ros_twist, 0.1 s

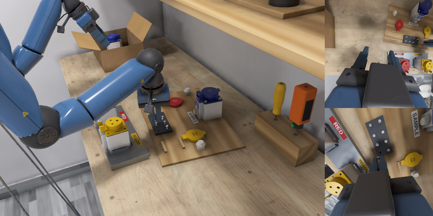R 506 -39 83, 8 23 -97, 95 -30 0, 8. L 441 279 257, 52 -7 -85, -14 -99 0, 58. Base. Camera 264 -786 614, 28 79 -54, 92 -38 -7

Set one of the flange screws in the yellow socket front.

right_twist: {linear: {x: -0.185, y: -0.046, z: 0.134}, angular: {x: 0.00, y: 0.00, z: 0.00}}
right_gripper: {position: 0.005}
left_twist: {linear: {x: 0.000, y: 0.000, z: 0.000}, angular: {x: 0.00, y: 0.00, z: 0.00}}
left_gripper: {position: 0.058}
cmd_vel: {linear: {x: 0.000, y: 0.000}, angular: {z: 0.00}}
